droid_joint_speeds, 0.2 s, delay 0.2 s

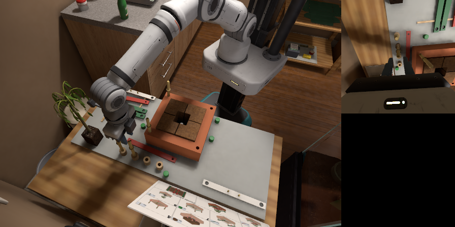R joints -4 50 62 0 68 -111, 747 44 199, -1 0 -100, -91 -41 1, 28. Torso joints 489. Camera 857 387 797, -39 -42 -82, -72 70 -1

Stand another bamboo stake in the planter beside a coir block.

[0.00, 0.01, -0.01, 0.00, 0.00, 0.00, 0.75, 0.000]
